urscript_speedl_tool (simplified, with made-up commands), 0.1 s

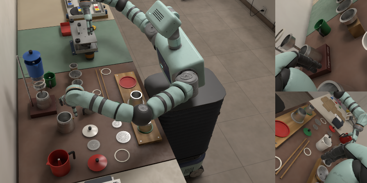R -233 919 1423, 0 100 0, 20 0 -98, 81, tips 13 -10 103, 18 89 104, 3 90 105. L -281 1052 928, 1 100 1, 70 0 -71, 81, tips 13 11 103, 18 -88 105, 3 -90 105. Base. Camera 1177, 3 70 71, 100 -4 0

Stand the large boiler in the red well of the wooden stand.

right: speedl(in_tool([0.000, 0.000, 0.000, 0.00, 0.00, 0.00]), a=5)
right: rq_move(0)
right: set_thumb([0.000, 0.000, 0.000])
right: set_index([0.000, 0.000, 0.000])
right: set_middle([0.000, 0.000, 0.000])
left: speedl(in_tool([-0.089, -0.043, 0.000, 0.00, -0.04, -0.65]), a=5)
left: rq_move(0)
left: set_thumb([0.000, 0.000, 0.000])
left: set_index([0.000, 0.000, 0.000])
left: set_middle([0.000, 0.000, 0.000])
set_base([0.000, 0.000, 0.00])
